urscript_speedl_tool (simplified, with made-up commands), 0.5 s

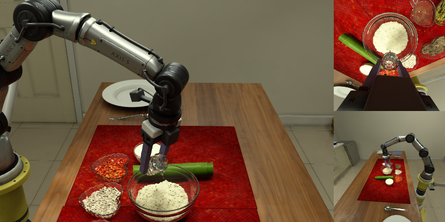R -36 488 665, -18 96 20, -73 0 -69, 45. Camera 613, 0 46 89, 100 1 0

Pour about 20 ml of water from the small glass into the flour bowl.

speedl(in_tool([0.001, 0.001, 0.005, -0.01, -0.48, 0.00]), a=5)
rq_move(150)
